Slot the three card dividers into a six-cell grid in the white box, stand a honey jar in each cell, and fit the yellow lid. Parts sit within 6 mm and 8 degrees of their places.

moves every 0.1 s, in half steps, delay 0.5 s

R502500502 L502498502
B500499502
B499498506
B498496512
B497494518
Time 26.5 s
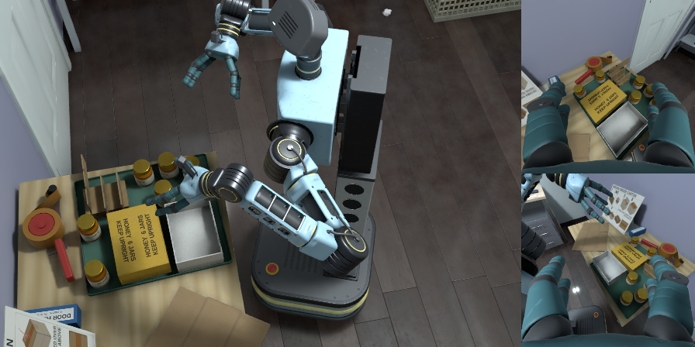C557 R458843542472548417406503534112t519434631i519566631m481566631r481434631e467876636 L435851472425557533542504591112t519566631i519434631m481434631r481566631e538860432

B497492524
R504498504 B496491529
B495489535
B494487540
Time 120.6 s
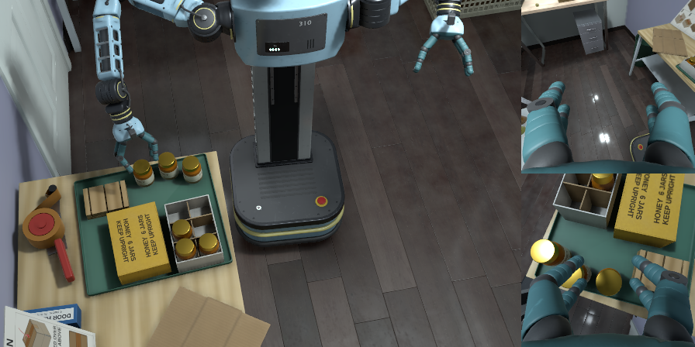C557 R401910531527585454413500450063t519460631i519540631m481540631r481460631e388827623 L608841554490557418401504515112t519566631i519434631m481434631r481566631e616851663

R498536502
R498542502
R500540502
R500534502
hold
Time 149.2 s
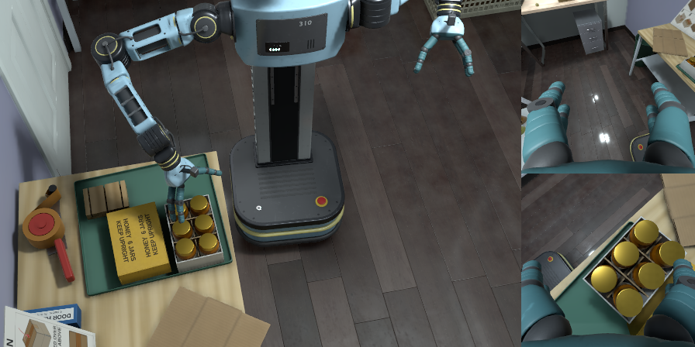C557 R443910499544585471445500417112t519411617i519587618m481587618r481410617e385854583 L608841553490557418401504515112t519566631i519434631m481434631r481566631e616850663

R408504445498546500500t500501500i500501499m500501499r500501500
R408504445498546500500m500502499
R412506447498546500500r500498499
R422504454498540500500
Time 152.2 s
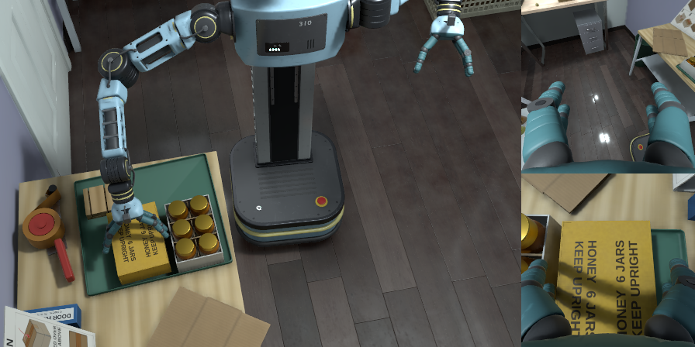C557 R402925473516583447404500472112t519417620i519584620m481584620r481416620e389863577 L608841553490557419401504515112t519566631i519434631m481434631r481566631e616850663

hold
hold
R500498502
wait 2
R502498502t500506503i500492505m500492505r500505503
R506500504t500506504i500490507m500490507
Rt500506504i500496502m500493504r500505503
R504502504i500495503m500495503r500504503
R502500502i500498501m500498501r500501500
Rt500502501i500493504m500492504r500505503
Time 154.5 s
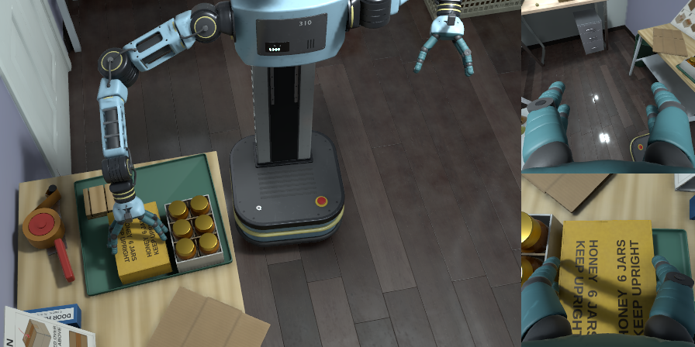C557 R403925474516583447404500472112t519428627i519569629m481578624r481421624e389863578 L608841554490557418401504515112t519566631i519434631m481434631r481566631e616850663

R516378505m500501499r500497498
R543398509m500503498
R577434514500502500500r500496498
R606470518
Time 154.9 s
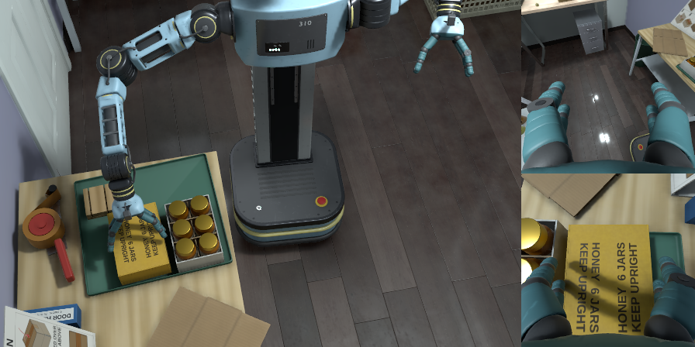C557 R403920474516583447404500472112t519426626i519574627m481573627r481429628e389862578 L608841553490557419401504515112t519566631i519434631m481434631r481566631e616850663

R624492521
R628504522500502498500
R628508522500502498500e516524473
R614508521
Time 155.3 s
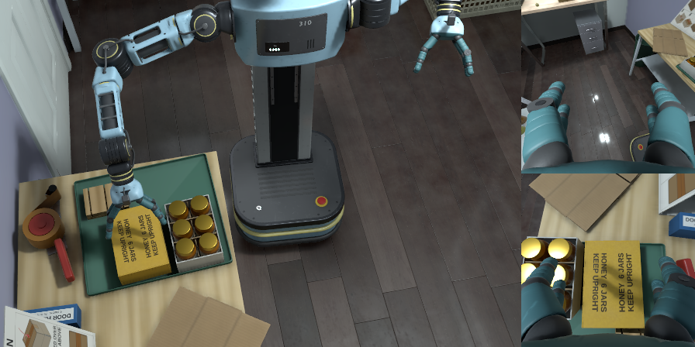C557 R407902474515583447404500472112t519426626i519574627m481573627r481428627e387856579 L608841553490557418401504515112t519566631i519434631m481434631r481566631e616850663

R592504517500502500500
R563502513
R535500507
hold
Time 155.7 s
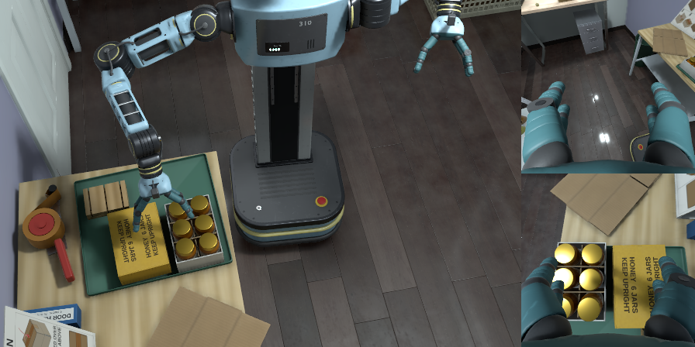C557 R426901478514583447404500474112t519426626i519574627m481574626r481426627e388857578 L608841553490557419401504515112t519566631i519434631m481434631r481566631e616850663

hold
hold
hold
R482504497t500490493i500510493m500510493r500490493
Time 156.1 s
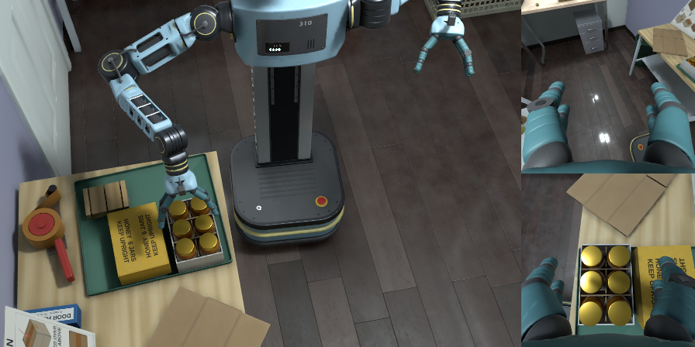C557 R441902480514583447403500475112t519426626i519574627m481574626r481426627e390861573 L608841553490557419401504515112t519566631i519434631m481434631r481566631e616850663

R459512493504498500500
R427520487506498502500r500491494
R402526483510498501500
R384530479510498503500t500498499m500502499
R378532477510498503500
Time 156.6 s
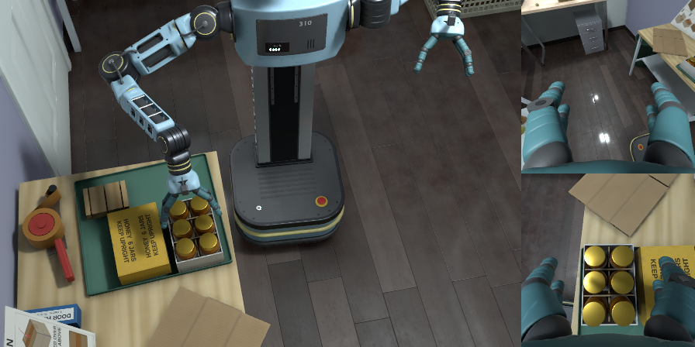C557 R442902480514583447403500475112t519426626i519574626m481574626r481426627e391862572 L608841553490557419401504515112t519566631i519434631m481434631r481566631e616850663

R376534477510500503500
R382532479510500503500
R400526481508500503500
R427520487506500504500
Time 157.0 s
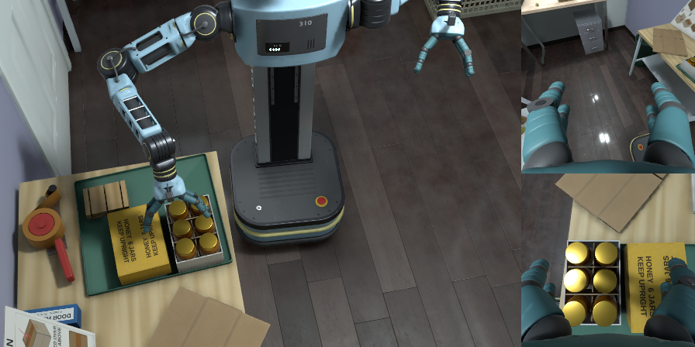C557 R430906478514586450404501474112t519418621i519583620m481582621r481416620e390860574 L608841553490557418401504515112t519566631i519434631m481434631r481566631e616850663

R455512493504500504500
hold
hold
hold
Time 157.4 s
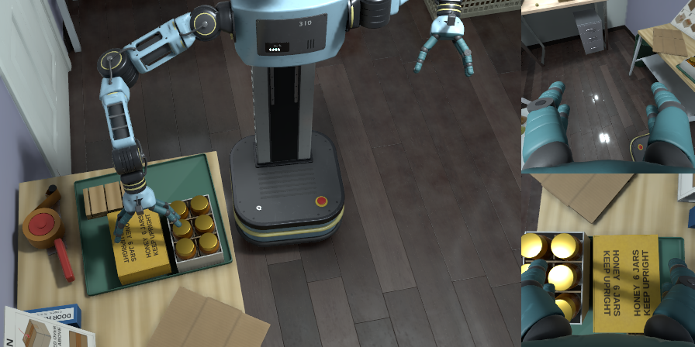C557 R410911474514589456404501473112t519416620i519583620m481584620r481416620e390860574 L608841553490557418401504515112t519566631i519434631m481434631r481566631e616850663

hold
R500508504
R498518504
R498528504
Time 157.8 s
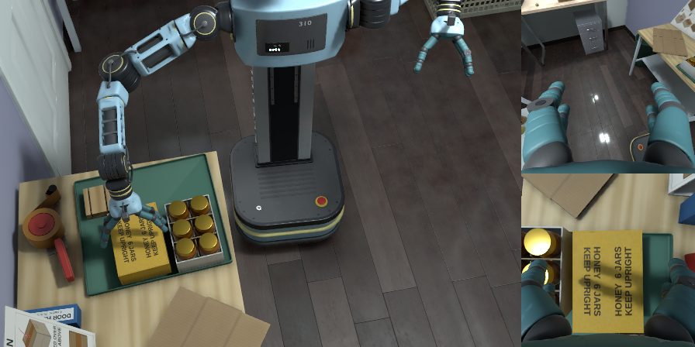C557 R402913472513590458404501472112t519416620i519583620m481584620r481416620e391862572 L608841553490557419401504515112t519566631i519434631m481434631r481566631e616850663

R498532504
R500538504
R500542504
R500544502
R500540502
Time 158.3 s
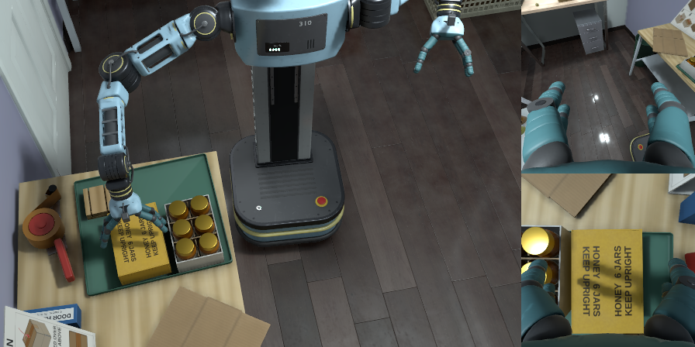C557 R402915472512590458404500473112t519416620i519583620m481584620r481416620e391862572 L608841553490557419401504515112t519566631i519434631m481434631r481566631e616850663

R500528502498500502500
hold
R500504502
R500500502500500500500
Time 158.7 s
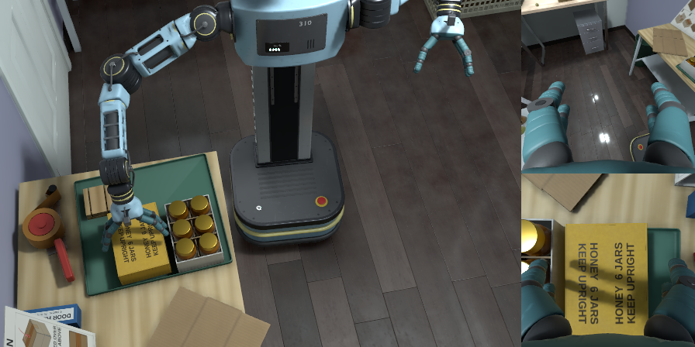C557 R402921473512590458404500473112t519416620i519583620m481584620r481416620e392864572 L608841553490557419401504515112t519566631i519434631m481434631r481566631e616850663

hold
hold
hold
R504498504t500505504i500494504m500495504r500510507
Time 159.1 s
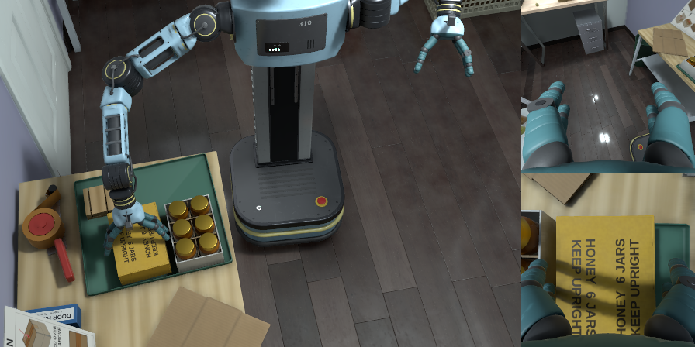C557 R402926473512590458404500472112t519416620i519583620m481584620r481416620e393866572 L608841553490557419401504515112t519566631i519434631m481434631r481566631e616850663

R506500504
Rm500495503r500501501
R502502504t500506504i500495504m500500499r500494496
Rt500505503i500497502r500509504
R502500502t500508503i500492503m500495502r500516507
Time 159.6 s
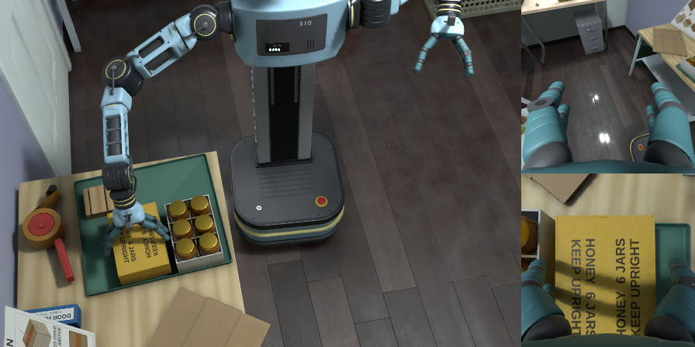C557 R402927473512590458404500473112t519416620i519583620m481584620r481416620e393866572 L608841553490557419401504515112t519566631i519434631m481434631r481566631e616850663

Rt500510504i500487505m500489506r500522510
Rt500509503i500486505m500487507r500521508
Rr500520508
Rt500493497i500508497m500490506r500501500
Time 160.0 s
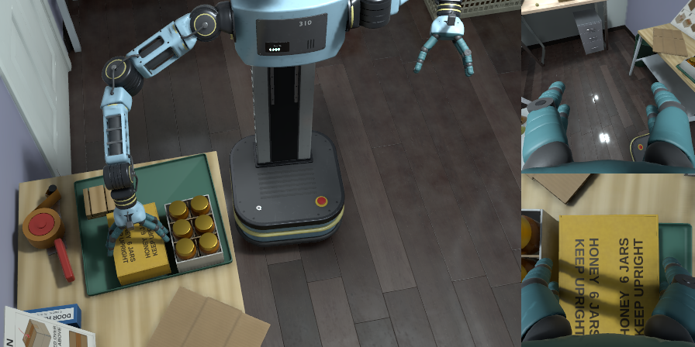C557 R403927473512590458404500472112t519422624i519577624m481581622r481419623e393866572 L608841553490557418401504515112t519566631i519434631m481434631r481566631e616850663

Rt500490496i500511496m500489507r500500501
Rt500490496i500512495m500487508
R500500502m500489507r500501500
R500500502498500498500t500490493i500511493m500498501r500492494
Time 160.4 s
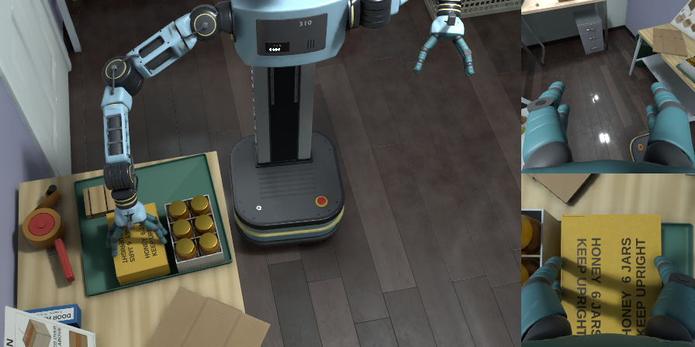C557 R403927473512590458404500472112t519432629i519567629m481582621r481425626e393866572 L608841554490557418401504515112t519566631i519434631m481434631r481566631e616850663

R500500502496500498500t500492494m500500501r500492493
R500500502494500496500m500501499r500492493
R498496500490500495500i500503498m500503498r500496498
R496494502488500495500i500501499m500504496r500497498
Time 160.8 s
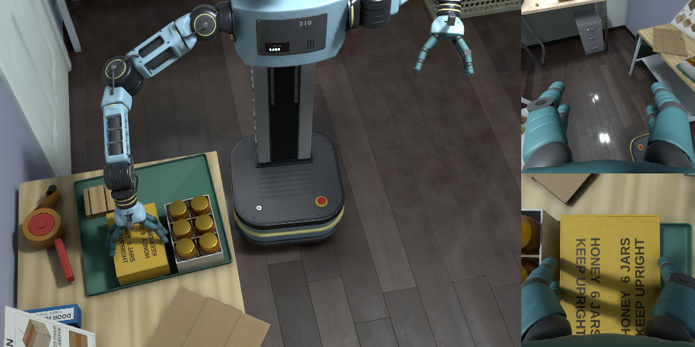C557 R403926473511590458404499473112t519424625i519576626m481580623r481422625e393865572 L608841553490557418401504515112t519566631i519434631m481434631r481566631e616850663

R496494502486500495500r500498499
R498496502488500495500
R498496500490502497500
hold
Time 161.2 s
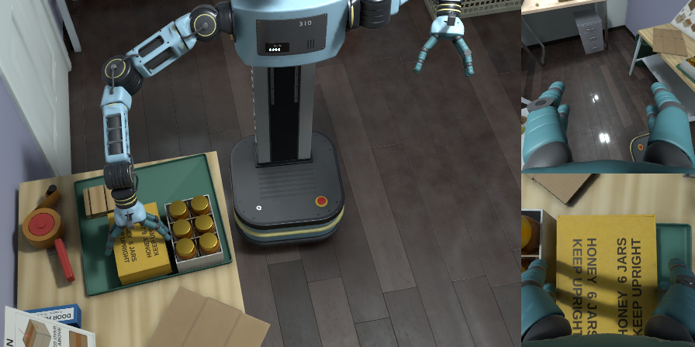C557 R403927473512589456404499473112t519416620i519584620m481580623r481417620e392865573 L608841553490557419401504515112t519566631i519434631m481434631r481566631e616850663

R498498502496500498500m500502499
hold
hold
hold
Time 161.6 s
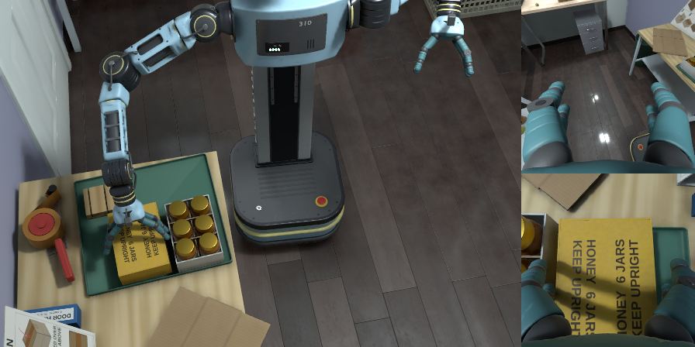C557 R402926473514586450404500473112t519416620i519585619m481583620r481415619e390864575 L608841553490557419401504515112t519566631i519434631m481434631r481566631e616850663

Rt500501501i500499501m500499501r500501501
R500500502t500505504i500489507m500489507r500511507
hold
Rt500504502r500498498
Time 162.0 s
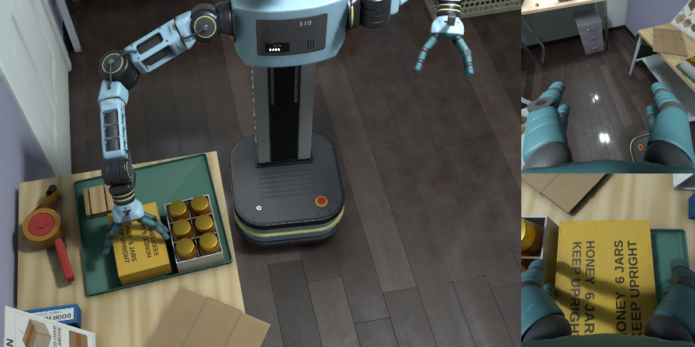C557 R402926473515584448404500473112t519416620i519585619m481584620r481415619e390864576 L608841553490557419401504515112t519566631i519434631m481434631r481566631e616850663

Rt500504502i500498501m500497501r500500499
R502502500t500506503i500495502m500493504r500509505
Rt500509504i500490504m500488505r500517508
Rt500511505i500484506m500482508r500522510
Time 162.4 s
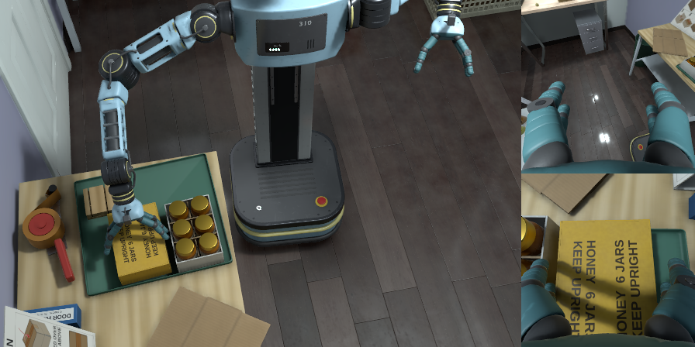C557 R402926473515584447404501473112t519419622i519580623m481580623r481419622e390864576 L608841553490557419401504515112t519566631i519434631m481434631r481566631e616850663

Ri500486505
Rt500496499i500507498m500496503r500506504
Ri500512496
Rm500495503r500508505
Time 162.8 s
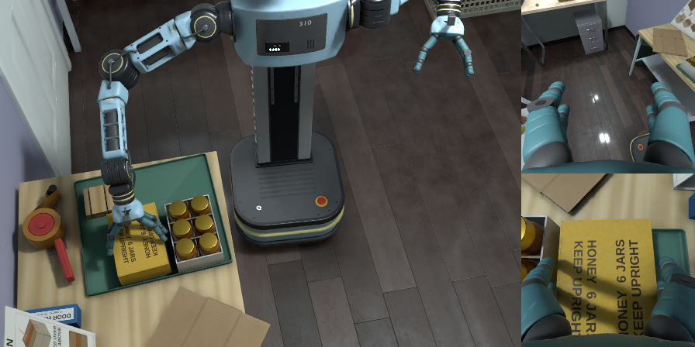C557 R402926473515584448404500473112t519427626i519572627m481578624r481420622e390864576 L608841554490557418401504515112t519566631i519434631m481434631r481566631e616850663

Rm500493504r500510506
R498500500m500492504r500511506
R498494500m500491504r500512506
R498490500m500490505r500513507
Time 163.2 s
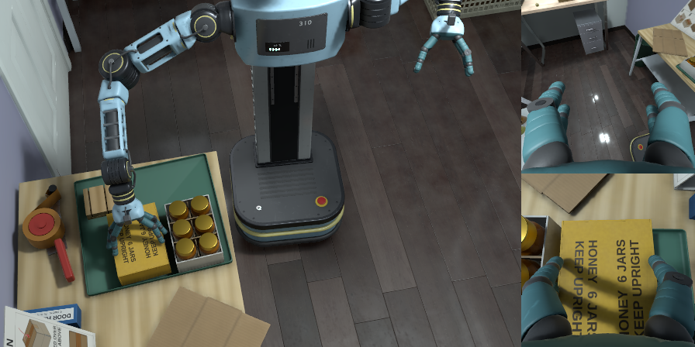C557 R402926473515584448404501473112t519430628i519566630m481578624r481420623e390864576 L608841554490557418401504515112t519566631i519434631m481434631r481566631e616850663

R500486500m500490505r500514507
R500484502m500489506
R500484502m500488506r500513506
R500488502m500488505
hold
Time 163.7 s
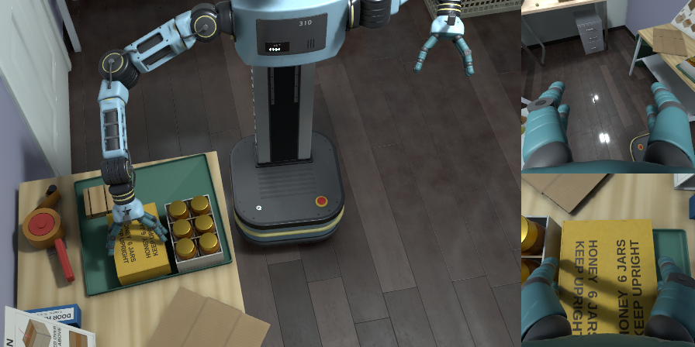C557 R402925473515584448404501473112t519427627i519574627m481578624r481421624e390864576 L608841554490557418401504515112t519566631i519434631m481434631r481566631e616850663

Rm500490504
Rm500493503
R500502500m500495502r500505502
Rm500497501r500504501
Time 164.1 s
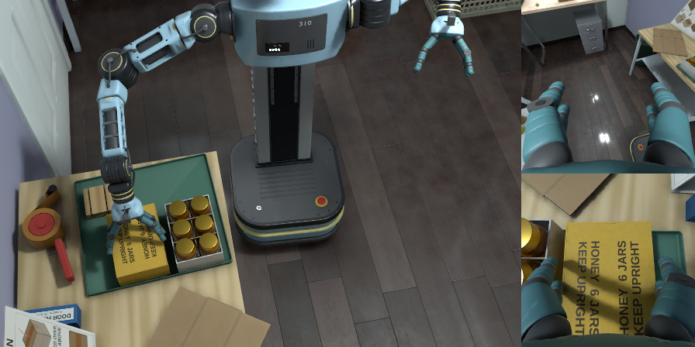C557 R402924473515584448404500473112t519427627i519574627m481576626r481425626e389863577 L608841553490557419401504515112t519566631i519434631m481434631r481566631e616850663

Rt500494496i500506496m500504497r500497497
R500500502502500502500t500489493i500510493m500512493r500489493
R498498502508500503500m500514491r500486491
R498498504518500505500m500513492r500487492
R498498504527500508500i500503498m500507496r500492496
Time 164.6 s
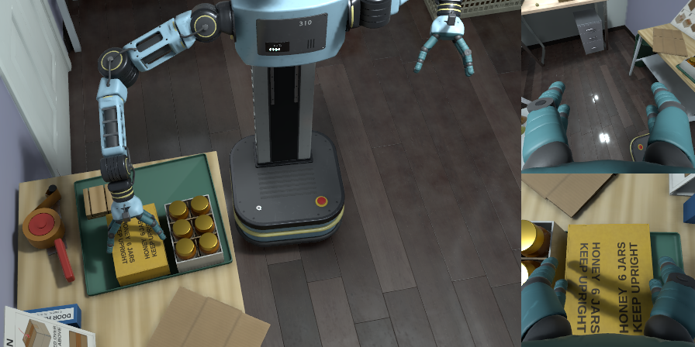C557 R402922473515584447404500473112t519427627i519574627m481569629r481431629e389862577 L608841554490557418401504515112t519566631i519434631m481434631r481566631e616850663

R498502506535500509500
R498504506541500511500m500502499r500499499
R499504508543500513500
R501504508545500513500
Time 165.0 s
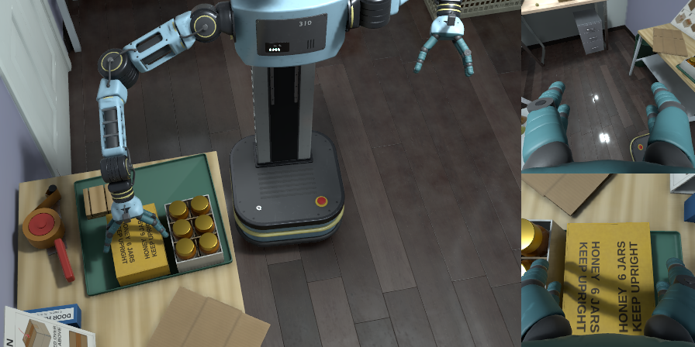C557 R402922473514586451404500473112t519416620i519583621m481581621r481419621e390863575 L608841553490557418401504515112t519566631i519434631m481434631r481566631e616850663

R499502508543500513500
R501502508541500513500
R501502508535500511500
R500500506527500508500r500498499
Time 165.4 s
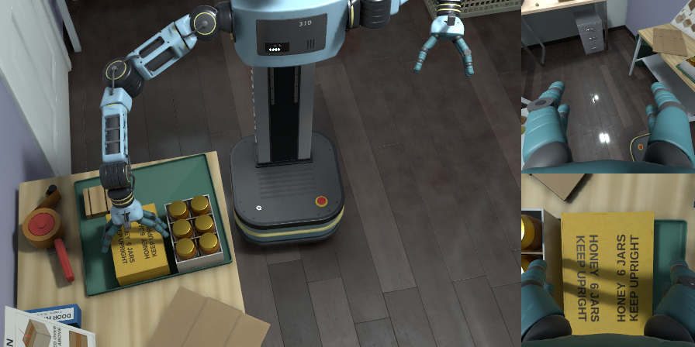C557 R401923474510594467404501473112t519416620i519584620m481584620r481416620e393865570 L608841553490557418401504515112t519566631i519434631m481434631r481566631e616850663

hold
hold
R500500502502500502500
hold
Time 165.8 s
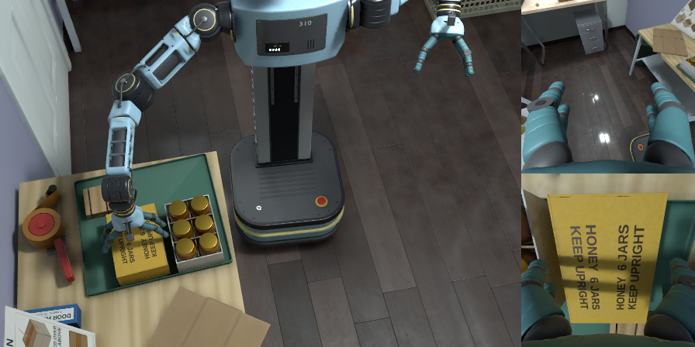C557 R401924476503600491404501473112t519416620i519584620m481584620r481418621e402865558 L608841553490557419401504515112t519566631i519434631m481434631r481566631e616850663

hold
R500500502
R500506502
R500514504
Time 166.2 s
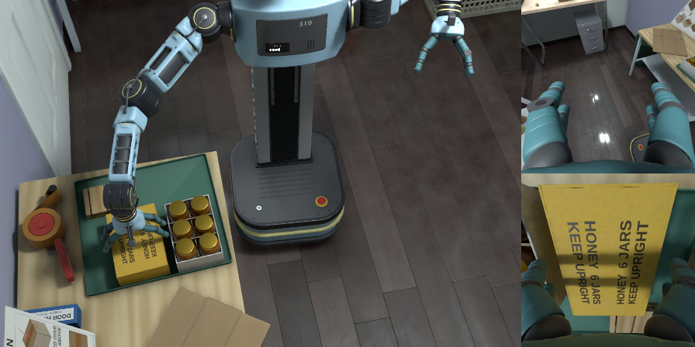C557 R401925476501600500404501473112t519416620i519584620m481584620r481416620e407864552 L608841553490557419401504515112t519566631i519434631m481434631r481566631e616851663

R500520504
R500520504500500502500
R500514502
hold
hold
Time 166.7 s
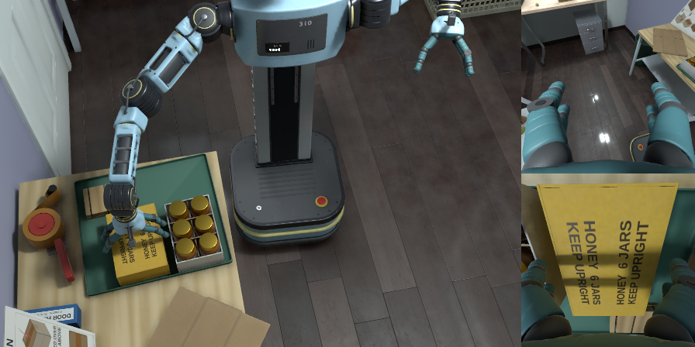C557 R401925476500600500404500473112t519416620i519584620m481584620r481416620e407864552 L608841553490557419401504515112t519566631i519434631m481434631r481566631e616851663

hold
hold
Rt500509506i500495503m500495503r500505503
hold
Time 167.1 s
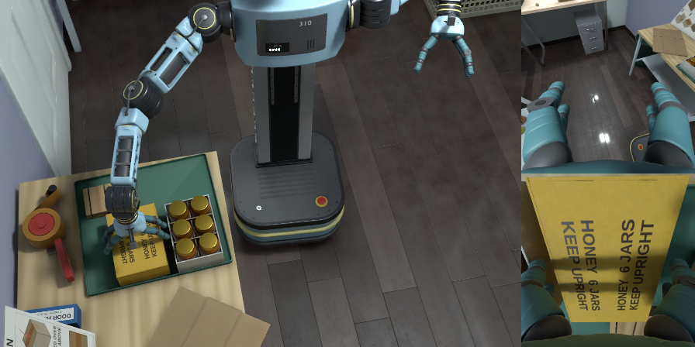C557 R401928476500600500404500473112t519416620i519584620m481584620r481416620e408866552 L608841553490557419401504515112t519566631i519434631m481434631r481566631e616851663

Rt500503501m500495503r500505503
Rt500501500i500496502m500496503r500504503
Ri500501499m500501500r500505504
Rt500506503i500497501m500495502r500504502
Rt500509505i500493504m500490505r500508504
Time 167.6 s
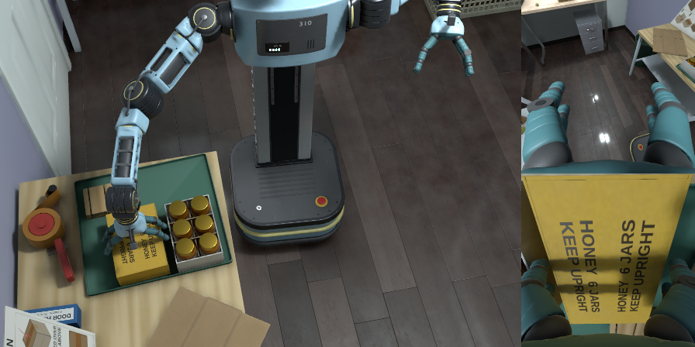C557 R401928476499600500404500473112t519420623i519583621m481583621r481418621e408866552 L608841553490557418401504515112t519566631i519434631m481434631r481566631e616851663

Rt500511505i500488506m500485506r500511504
Rt500509504m500486506
hold
hold
hold
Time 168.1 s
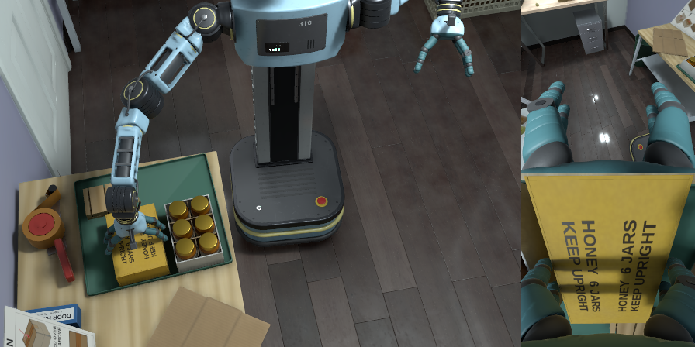C557 R401928476499600500404500473112t519423624i519580622m481580622r481422624e408866552 L608841553490557418401504515112t519566631i519434631m481434631r481566631e616851663

R500498502
R500494502
R500490502
R500486502
R500486502
R500486502
hold
Rt500508504m500486507
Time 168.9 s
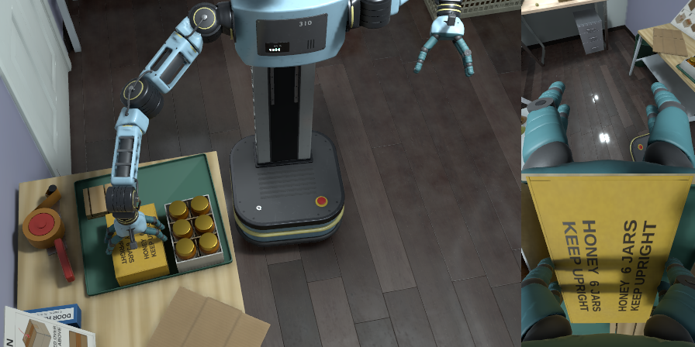C557 R401928476499600500404500473112t519424625i519579623m481579623r481424624e408866552 L608841553490557419401504515112t519566631i519434631m481434631r481566631e616851663

hold
hold
R500488502
R500480502
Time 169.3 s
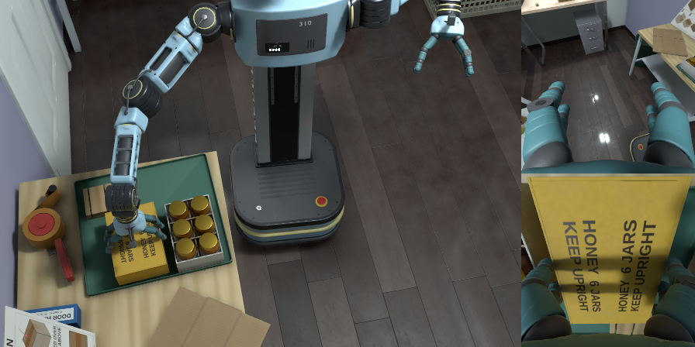C557 R401926476499600500404500473112t519424625i519579623m481579623r481424624e407865552 L608841553490557418401504515112t519566631i519434631m481434631r481566631e616851663

R500470502
R500464502
R500466502
R500470502
R500480502
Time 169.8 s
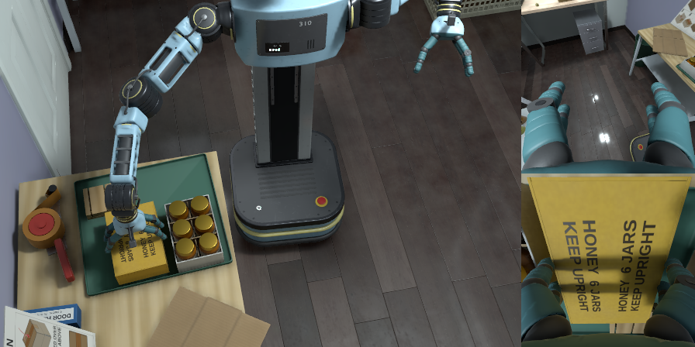C557 R401925476499600500404500473112t519424625i519579623m481579623r481424624e407865552 L608841553490557419401504515112t519566631i519434631m481434631r481566631e616851663

hold
hold
hold
hold
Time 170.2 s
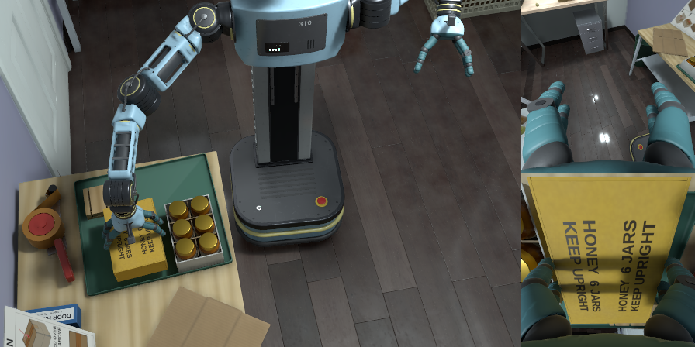C557 R401920476499600500404500473112t519424625i519579623m481579623r481424624e406863553 L608841553490557418401504515112t519566631i519434631m481434631r481566631e616851663

hold
hold
Rt500507503m500485507r500508504
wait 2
R500488502
R500476502
R500462502
R500454502
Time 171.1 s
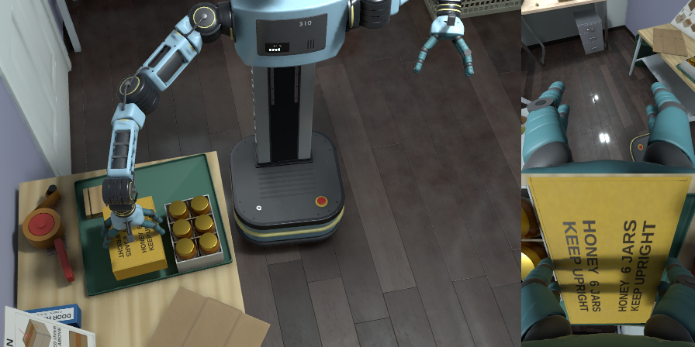C557 R401918476500600500404500473112t519424625i519579623m481579623r481424624e406862553 L608841553490557419401504515112t519566631i519434631m481434631r481566631e616851663

R502448504
R510446503
R529452508
R547464510
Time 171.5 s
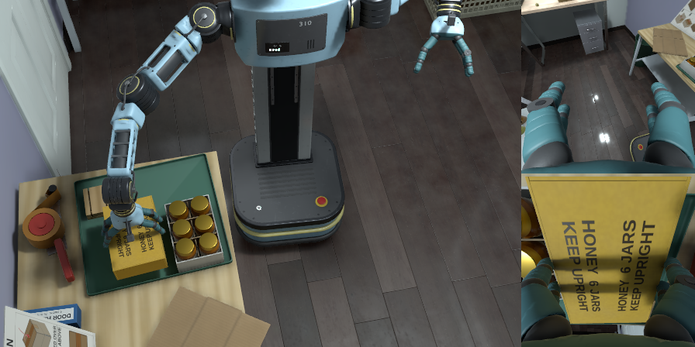C557 R401917476499600500404500473112t519424624i519578623m481578624r481423624e406862553 L608841553490557419401504515112t519566631i519434631m481434631r481566631e616851663

R563478515
R574490519
R580496520
R582498520498500498500m500486506r500510505
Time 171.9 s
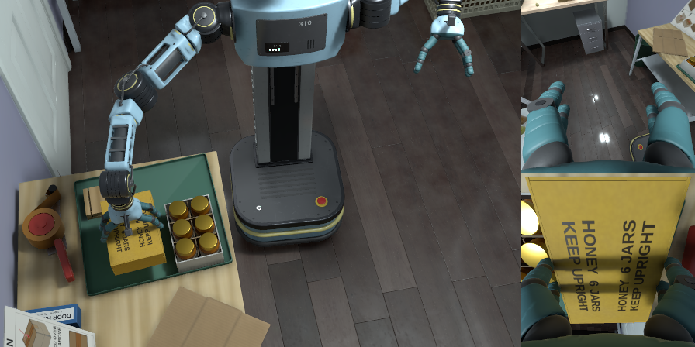C557 R401909476499600500404500473112t519424624i519578623m481578624r481423624e405859553 L608841553490557418401504515112t519566631i519434631m481434631r481566631e616851663

R584500520
R584500520
R582500520500502500500
R580500518
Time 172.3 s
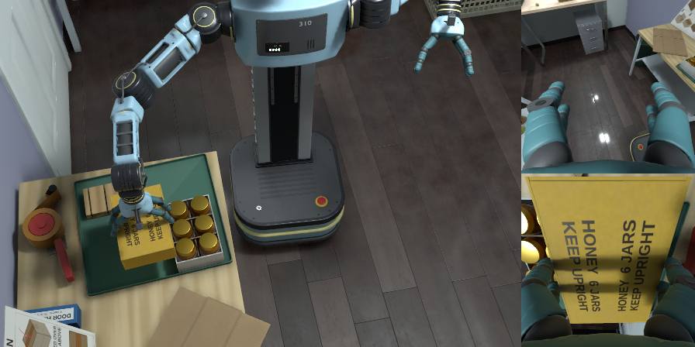C557 R410905478499600500404499473112t519424624i519578623m481578624r481423624e404859554 L608841553490557419401504515112t519566631i519434631m481434631r481566631e616851663

R571500517
R561500515
R549500512
R535500509
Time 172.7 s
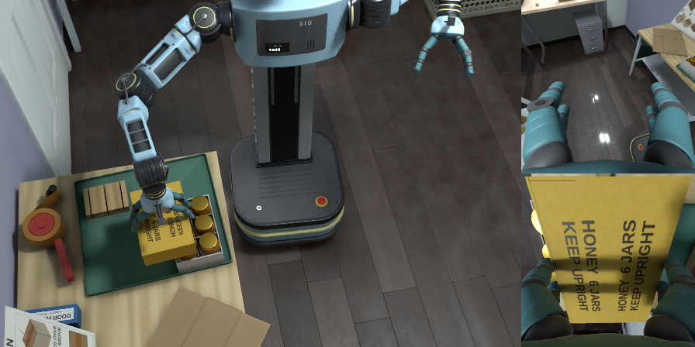C557 R424905481499600499404499473112t519424624i519578623m481578624r481423624e404861555 L608841553490557419401504515112t519566631i519434631m481434631r481566631e616851663

R521498506
hold
hold
hold
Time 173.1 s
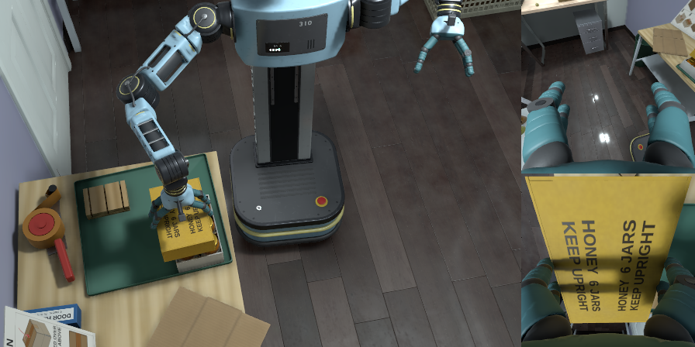C557 R436905484499600499403498474112t519424624i519578623m481578624r481423624e406863553 L608841553490557419401504515112t519566631i519434631m481434631r481566631e616851663

hold
R500502502
R498506502500500498500
R498510500500500496500
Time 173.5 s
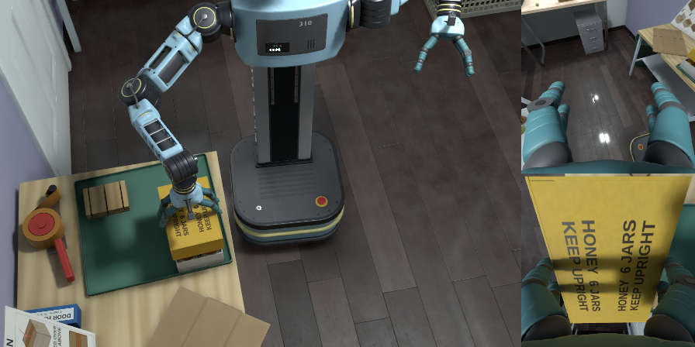C557 R441905485499600499403499474112t519424624i519578623m481578624r481423624e407863552 L608841553490557419401504515112t519566631i519434631m481434631r481566631e616851663

R496512500
R496514500502500496500
R496514500
R496512500502500496500
R498512502
